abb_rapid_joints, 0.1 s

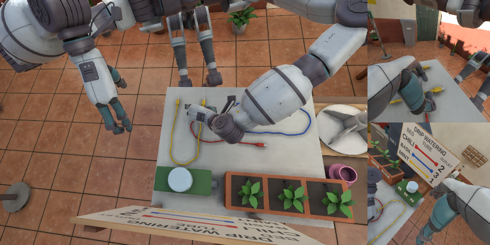R joints 141 67 -65 126 -94 98 -124, 599 -278 347, 0 0 -100, 100 0 0, 119, tips 21 -14 152, 30 130 154, 6 130 155. L joints 144 24 -123 103 -22 61 125, 514 -44 34, -54 19 -82, 34 94 -1, 19, tips 24 -31 133, 25 -86 135, 8 -55 93. Torso joints 279. Base. Camera 865 -82 792, -36 -7 -93, 17 98 -14
T_ROB_R: MoveAbsJ [140.7,67.4,-64.6,125.6,-94.3,98.5,-124.0], vmax, fine, tool0;
T_ROB_R: g_MoveTo 119.0;
T_ROB_R: Set_thumb [21.3,-13.5,151.9];
T_ROB_R: Set_index [30.0,129.6,153.6];
T_ROB_R: Set_middle [5.7,130.2,154.5];
T_ROB_L: MoveAbsJ [144.1,24.0,-123.2,103.5,-22.0,61.4,124.8], vmax, fine, tool0;
T_ROB_L: g_MoveTo 18.9;
T_ROB_L: Set_thumb [24.3,-30.8,133.1];
T_ROB_L: Set_index [25.4,-85.6,135.0];
T_ROB_L: Set_middle [8.2,-54.5,93.3];
Set_torso [279.2];
Set_base [0.0,0.0,0.0];

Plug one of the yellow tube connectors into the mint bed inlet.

T_ROB_L: MoveAbsJ [143.3,24.7,-124.1,105.4,-23.1,59.1,124.8], vmax, fine, tool0;
T_ROB_L: g_MoveTo 19.4;
T_ROB_L: Set_thumb [24.2,-30.7,132.9];
T_ROB_L: Set_index [25.5,-86.1,134.7];
T_ROB_L: Set_middle [8.2,-54.5,93.4];
